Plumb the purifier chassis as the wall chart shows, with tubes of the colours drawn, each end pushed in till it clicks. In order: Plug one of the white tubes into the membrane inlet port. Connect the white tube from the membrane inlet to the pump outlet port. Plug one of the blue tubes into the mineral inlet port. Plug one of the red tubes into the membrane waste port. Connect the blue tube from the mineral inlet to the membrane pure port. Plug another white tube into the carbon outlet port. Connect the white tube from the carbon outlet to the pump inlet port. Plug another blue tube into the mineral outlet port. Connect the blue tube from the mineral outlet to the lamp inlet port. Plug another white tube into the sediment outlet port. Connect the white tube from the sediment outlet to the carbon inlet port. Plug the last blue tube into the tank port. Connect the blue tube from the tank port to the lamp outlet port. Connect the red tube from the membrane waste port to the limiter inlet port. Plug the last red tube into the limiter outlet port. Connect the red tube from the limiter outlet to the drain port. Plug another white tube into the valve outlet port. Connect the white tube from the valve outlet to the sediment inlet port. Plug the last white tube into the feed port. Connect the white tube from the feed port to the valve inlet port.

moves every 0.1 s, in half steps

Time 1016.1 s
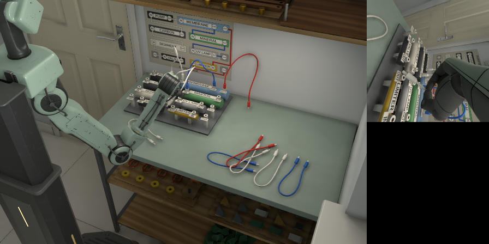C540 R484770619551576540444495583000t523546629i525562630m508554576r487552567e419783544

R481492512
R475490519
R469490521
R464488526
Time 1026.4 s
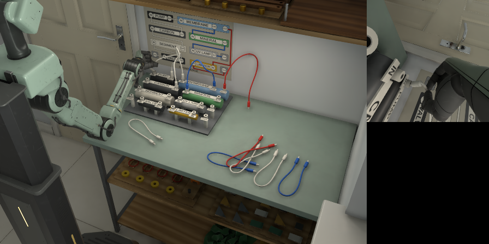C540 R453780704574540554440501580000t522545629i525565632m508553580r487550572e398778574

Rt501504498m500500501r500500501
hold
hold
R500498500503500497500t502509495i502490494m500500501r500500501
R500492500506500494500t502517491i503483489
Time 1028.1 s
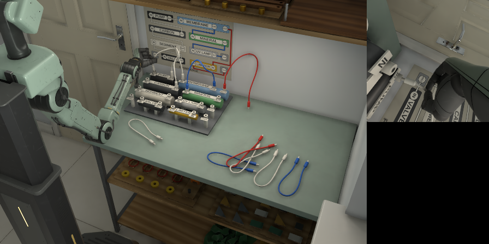C540 R453773704578524557441500581000t522546629i525564632m508554576r487551567e396780572

R500502500501500498500
R502502501503500491500
R503502503505498480500
R500504506506498477500
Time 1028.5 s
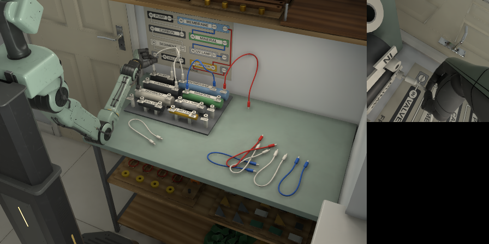C540 R453773705580515558440504580000t522546629i525564632m508554576r487551567e396780571

R498506506506500477500
R498506506
R500508506
R499506502501500498500
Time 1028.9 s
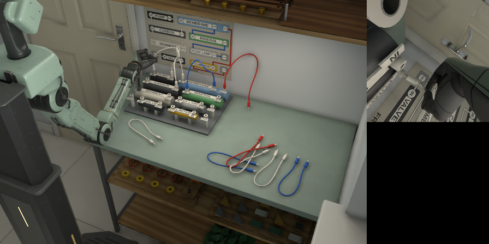C540 R453773706581507558441507581000t522546629i525564632m508554576r487551567e395781571

R500506494
R499508491
R501508492
R501506492
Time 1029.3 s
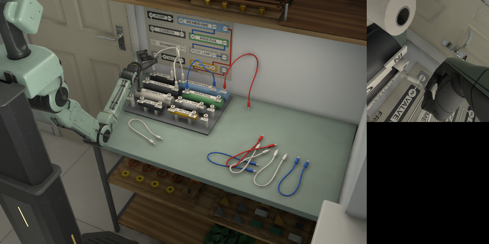C540 R453773704581507558441507581000t522546629i525564632m508554576r487551567e394782569

R501506490
R499508491
R498508493
R500506500
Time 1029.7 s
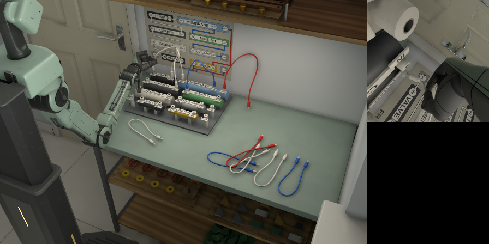C540 R453774703581507558441507581000t522545629i525564632m508554576r487551567e394782568

R500506506
R501506509
R501506509
R500504506
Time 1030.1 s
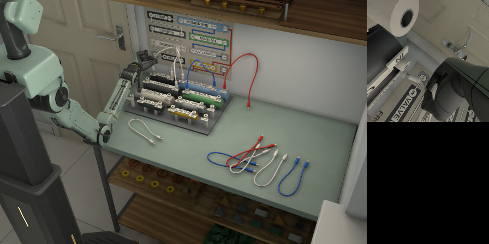C540 R453774705581507558441507581000t522545629i525564632m508554576r487551567e394782569

R499502502
hold
hold
R500500500
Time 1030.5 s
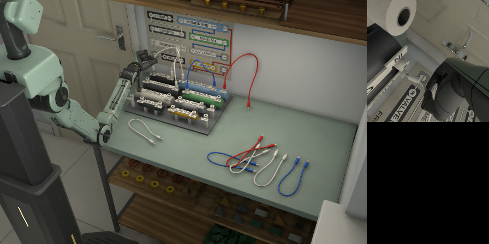C540 R453773705581507558441507581000t522545629i525564632m508554576r487551567e394782569

R500496500t503518489i504484488m500499503r500499503
Rt502505496i501498495m500500507r500499506
R500500500t501495499i499508498m500499507r500496509
R500504500499500504500t500493500i499511500m500499509r500497508
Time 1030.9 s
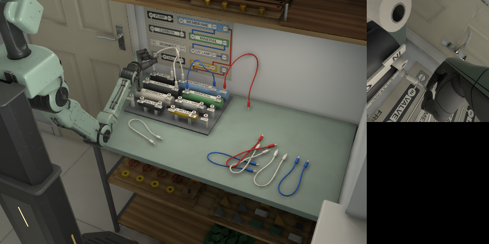C540 R453773704581507558441508580000t522543628i525569630m508553583r487548575e395782569

R500506500497500509500t501492501i499509501r500499506
R500506500493500514500i499504501m500499504
R502508501492500518500i499500500m500500502
R502512501491500520500t500499500i500499500
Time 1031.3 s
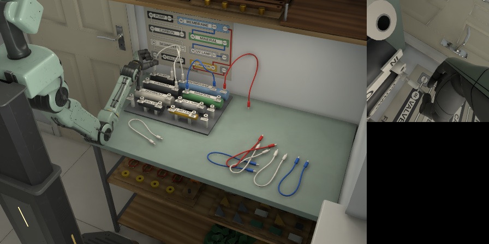C540 R453775704579520558440505580007t522537629i524575631m508552589r487548580e396781571

R502514501490502522500
R502514501488502523500t500501500
R502512501488500521500
R501510498492500516500t500502500
